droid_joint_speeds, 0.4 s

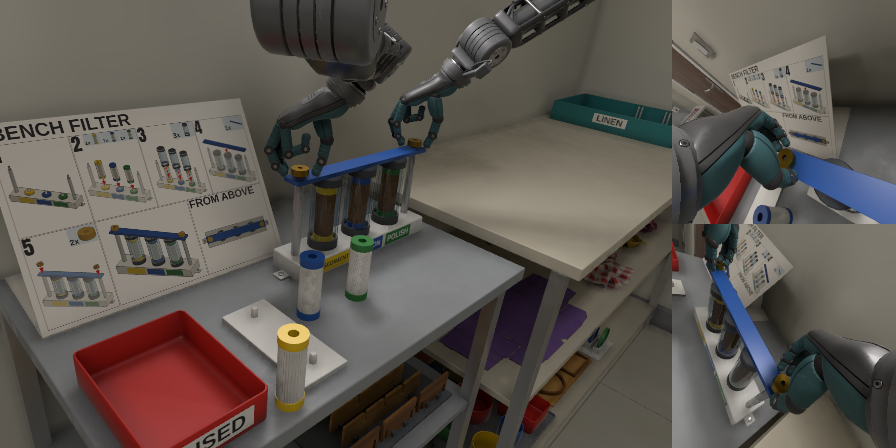R joints -7 62 -59 114 -10 -28 53, 261 -215 199, 0 0 -100, 82 57 -1, 37, tips 15 20 124, 24 72 125, 6 72 125, -10 41 60. L joints -11 17 -57 103 -35 -93 108, 261 94 199, 0 0 -100, -67 -74 0, 37, tips 15 -21 124, 23 -73 125, 7 -73 125, -10 -41 60. Torso joints 713. Base. Camera -324 630 487, 61 -66 -44, -70 -70 9

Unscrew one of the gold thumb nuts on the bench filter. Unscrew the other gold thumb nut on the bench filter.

[-0.58, -0.75, 0.54, 0.05, -0.68, -1.25, 1.18, 0.60, 0.000, 0.000, 0.000, 0.000, 0.000, 0.000, 0.000, 0.000, 0.000, 0.000, 0.000, 0.010, 0.32, 0.78, -0.45, 0.34, 0.31, 1.09, -0.98, 0.61, 0.000, 0.000, 0.000, 0.000, 0.000, 0.000, 0.000, 0.000, 0.000, 0.000, 0.004, 0.013, -0.001, 0.000, 0.000, 0.000]
